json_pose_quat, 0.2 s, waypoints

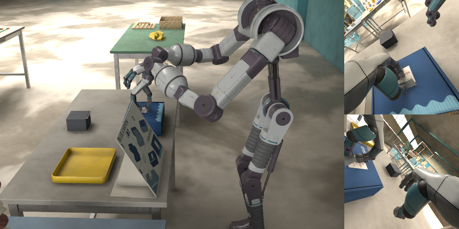R 729 -268 157, 37 -3 -93, 77 57 29, 66, tips 22 15 153, 34 101 155, 9 101 154. L 655 -49 110, -26 2 -97, -96 -9 26, 25, tips 24 -39 150, 33 -84 153, 9 -85 153. Base. Camera 523 2048 942, -1 -92 -39, -100 2 -1
{"right": {"position": [0.729, -0.268, 0.157], "rotation": [0.174, 0.459, 0.868, 0.077], "gripper": 0.066, "thumb": [0.022, 0.015, 0.153], "index": [0.034, 0.101, 0.155], "middle": [0.009, 0.101, 0.154]}, "left": {"position": [0.655, -0.049, 0.110], "rotation": [0.082, 0.730, -0.670, -0.103], "gripper": 0.025, "thumb": [0.024, -0.039, 0.150], "index": [0.033, -0.084, 0.153], "middle": [0.009, -0.085, 0.153]}, "base": [0.000, 0.000, 0.000]}

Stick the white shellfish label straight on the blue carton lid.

{"right": {"thumb": [0.021, 0.015, 0.153], "index": [0.034, 0.101, 0.154]}, "left": {"position": [0.654, -0.048, 0.108], "rotation": [0.081, 0.730, -0.671, -0.103], "gripper": 0.055, "thumb": [0.020, -0.015, 0.154], "index": [0.034, -0.092, 0.154], "middle": [0.009, -0.092, 0.154]}}
